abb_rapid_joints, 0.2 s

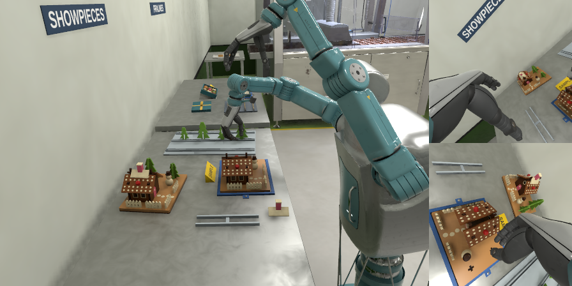R joints 125 48 -93 89 98 -94 16, 533 -275 184, -37 -24 -90, 83 36 -43, 15, tips 15 32 124, 21 60 125, 4 64 125. L joints 160 -20 -47 6 54 -109 25, 496 9 524, 6 0 -100, -100 0 -6, 96, tips 15 12 123, 21 -106 124, 4 -106 125. Torso joints 204. Base. Camera 530 1039 711, 7 -92 -39, -100 -5 -6
T_ROB_R: MoveAbsJ [124.9,47.6,-92.9,89.2,98.0,-93.5,16.3], vmax, fine, tool0;
T_ROB_R: g_MoveTo 14.9;
T_ROB_R: Set_thumb [15.2,31.8,123.8];
T_ROB_R: Set_index [20.8,59.9,125.0];
T_ROB_R: Set_middle [4.3,63.5,124.9];
T_ROB_L: MoveAbsJ [159.5,-19.7,-47.1,6.0,54.1,-108.8,25.5], vmax, fine, tool0;
T_ROB_L: g_MoveTo 96.0;
T_ROB_L: Set_thumb [15.2,12.0,123.1];
T_ROB_L: Set_index [21.2,-105.7,124.2];
T_ROB_L: Set_middle [4.1,-106.2,125.3];
Set_torso [203.6];
Set_base [0.0,0.0,0.0];

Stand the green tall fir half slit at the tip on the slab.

T_ROB_R: MoveAbsJ [125.1,52.6,-92.9,90.8,95.8,-93.2,22.4], vmax, fine, tool0;
T_ROB_R: g_MoveTo 13.8;
T_ROB_R: Set_thumb [15.2,32.8,123.8];
T_ROB_R: Set_index [20.8,58.9,125.0];
T_ROB_R: Set_middle [4.3,61.8,125.2];
T_ROB_L: MoveAbsJ [159.5,-19.7,-47.1,6.0,54.1,-108.8,25.4], vmax, fine, tool0;
Set_base [-0.1,0.0,0.0];
